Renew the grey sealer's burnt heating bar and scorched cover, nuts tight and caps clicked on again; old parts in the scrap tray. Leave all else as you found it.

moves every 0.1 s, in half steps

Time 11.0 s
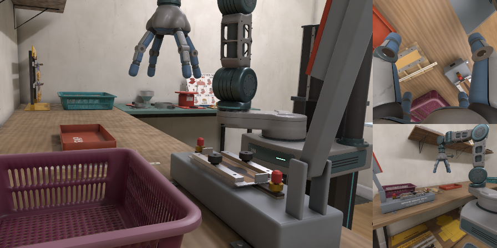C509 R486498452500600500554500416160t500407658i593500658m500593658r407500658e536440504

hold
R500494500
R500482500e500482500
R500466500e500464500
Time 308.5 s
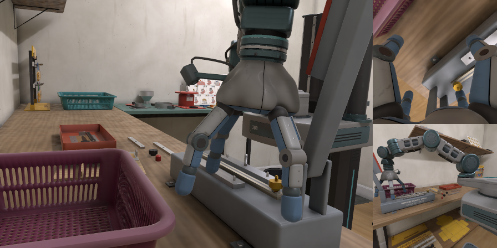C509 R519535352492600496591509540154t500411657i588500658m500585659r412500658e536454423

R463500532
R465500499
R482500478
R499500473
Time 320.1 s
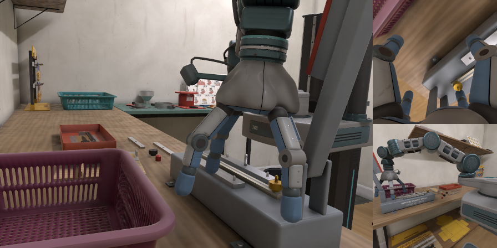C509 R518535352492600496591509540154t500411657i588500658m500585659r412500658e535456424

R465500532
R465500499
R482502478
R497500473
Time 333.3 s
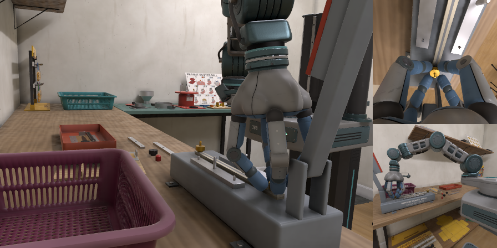C509 R532537359513599493598486485021t500480656i520500656m500520656r480500656e530453432

hold
Rt500504501i497500501m500496501r503500501
Ri496500500
Rt500505500i495500500m500495500r505500500
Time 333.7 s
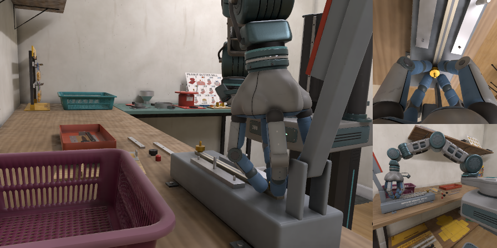C509 R532537359513599493598486485020t500480658i520500658m500519658r480500658e530453432

Rt500506500i495500500m500494500r506500500
Rt500506500i498500500m500499500r506500500
Rt500506497i492500496m500491496r508500496
Rt500517489i474500484m500473483r525500484
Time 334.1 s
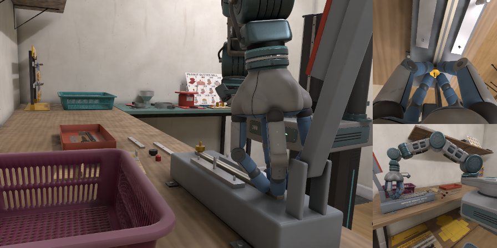C509 R532537359513599493598486485014t500483658i518500658m500517658r483500658e530453432

Rt500527480i459500469m500460468r539500469
R498500502500502500500t500530478i456500463m500457464r542500464
R498498502499512504500i457500465m500459466r541500466
R500496502497524507500t500530480
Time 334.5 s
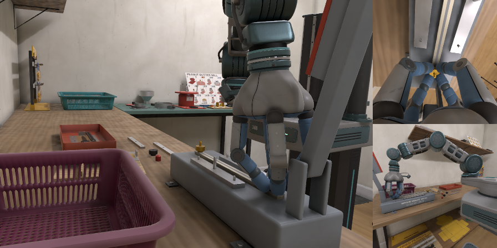C509 R532538359511599492597487478011t500484656i516500657m500514657r485500657e530453432

R500496502496530509500
R500496502496530511500
R502496502496530511500
R502496502494530509500
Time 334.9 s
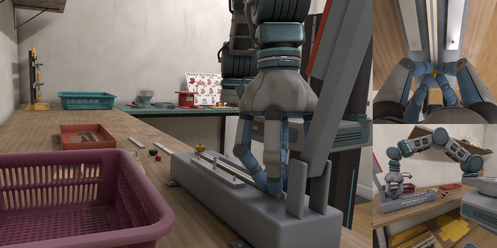C509 R532537359502599488591493458011t500484657i516500657m500514657r485500657e535450435

R500496502495524505500e511498514
R499496504497518504500
R500500502502494498500
hold
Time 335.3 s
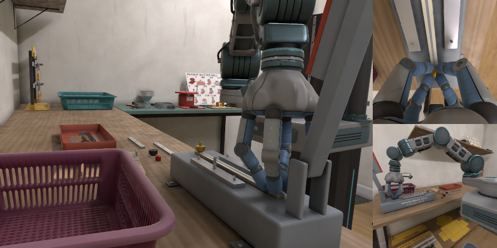C509 R532538359500599486590494457011t500484657i516500657m500514657r485500657e536450437

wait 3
Rt500516492i476500486m500477486r523500486
Rt500499500i499500500m500499500r499500500
Rt500498500i502500500m500502500r498500500
Rt500496500i504500500m500504500r497500500
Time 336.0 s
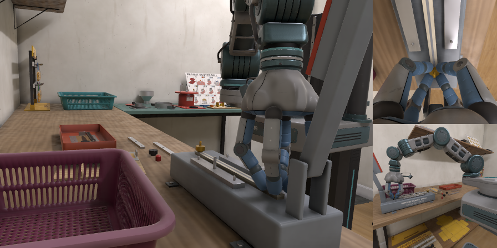C509 R532537359500599487590494456015t500482657i517500657m500516658r482500658e536451436

Rr498500499
R500500500r499500499
Rt500500499
Rt500501500
R500498500500502500500t500499500i501500500m500502500r498500500
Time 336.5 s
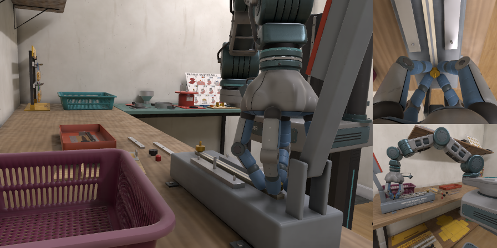C509 R532537359500599487590494456020t500480657i520500657m500519657r481500657e536451436

R500498500500506500500
R500498502500498498500i502500500m500502500
R500498502503482494500r499500501
R496498499504470491500r499500501
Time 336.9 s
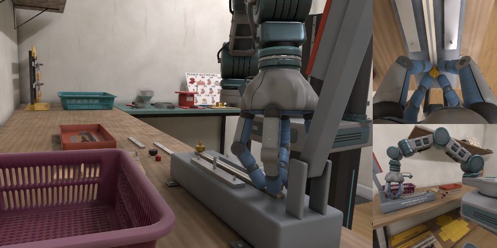C509 R532537359503599488591493459023t500478657i522500657m500521657r479500657e535451436

R496500497504466491500t500500501
R498500498504466491500m500501500
R498500500502468488500
R498500500502476490500
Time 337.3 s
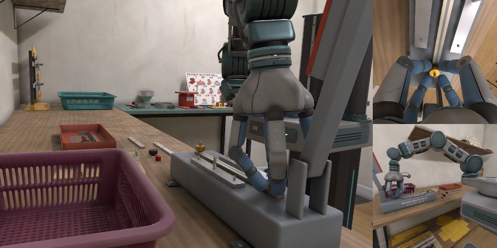C509 R532537359513599492598486483024t500478658i522500657m500522657r478500658e530453433

R498500502501488496500
hold
hold
hold
Rt500506500i496500501m500496501r505500500
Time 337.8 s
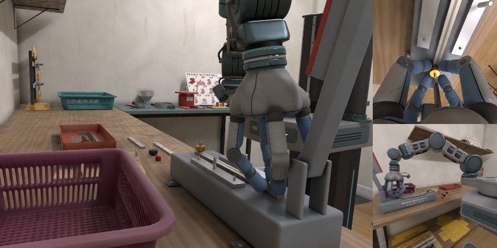C509 R532537359515599493598485488024t500478658i522500657m500522657r478500658e529454432

hold
Rt500506499i496500500m500495500r506500499
Rt500501500i499500500m500494500r501500500
Rt500507496i489500495m500490495r510500495
Rt500519489i472500483m500473483r527500483
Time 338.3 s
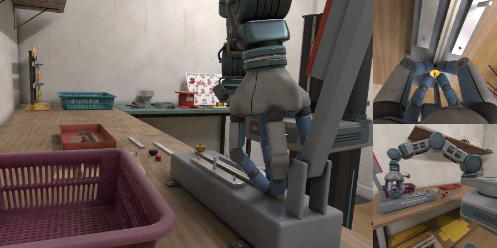C509 R532537359515599493598485488016t500483658i519500658m500518659r482500658e529454432

Rt500529481i459500469m500460469r541500469
Rt500531478i456500464m500458465r544500464
R498500500500506502500i457500465m500459466r543500465
R500498500497518507500t500530479m500460467
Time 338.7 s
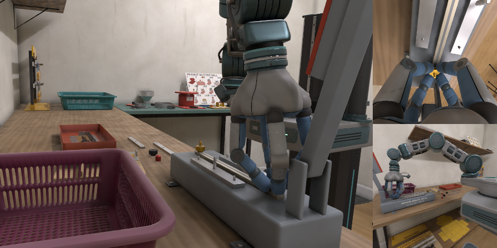C509 R532537359515599494598484486012t500484657i517500657m500515657r483500657e529454432

R502498500496526511500r542500466
R502498502496530511500
R500498502496530511500i460499467
R502498502494532511500
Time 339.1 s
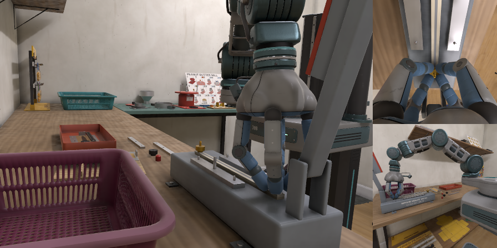C509 R532537359505599489593491464011t500484657i515500656m500515656r485500657e534451435

R502498502494534509500
R502498502494534509500
R500500500500498500500i459499467r539499468
hold
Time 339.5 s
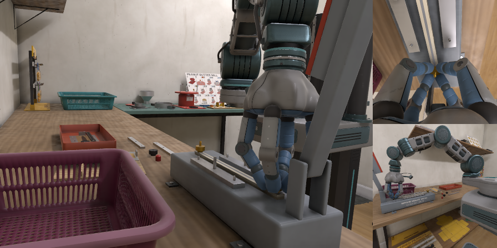C509 R532537359498599485588494453011t500484657i516500656m500515656r486500656e537449437

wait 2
Rt500530479i459499467r539499468
Rt500528482i462499471m500463472r536499472
Rt500513493i481499489m500482489r518499489
Rt500499500i501500500m500501500r499500500
Rt500497500i503500500m500503500r497500500
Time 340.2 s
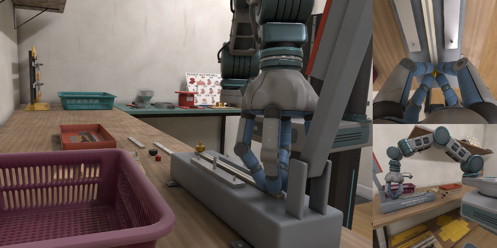C509 R532537359500599486589494455013t500484657i517500657m500516657r484500657e536450436

R500500500t500496500i504500500m500504500r496500500
Rt500494500i506500500m500506500r494500500
Ri506500500r494500500
Ri503500501
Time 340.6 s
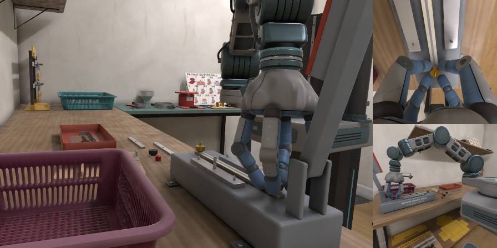C509 R532537359500599486589494455025t500477657i523500657m500522657r478500657e536450436

R500498500r498500501
R500488502
R499476504
R495468513
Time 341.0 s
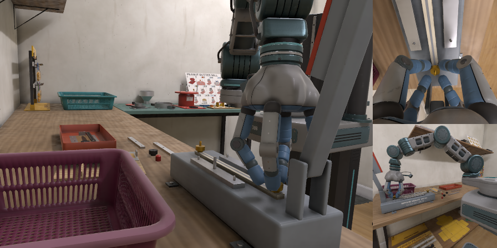C509 R532535359500599486589494454028t500476657i524500658m500523657r476500658e536448437

R489466526m500501501
R477464546
R466464569
R457474585502498500500
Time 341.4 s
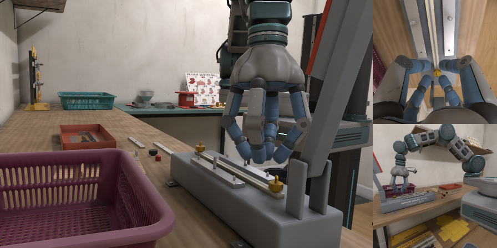C509 R528527369500599486589494454029t500476657i524500658m500524658r476500658e534442447

R454490593504498499500
R449500594506498499500
R449500594506496501500
R449500594506496501500e486488571
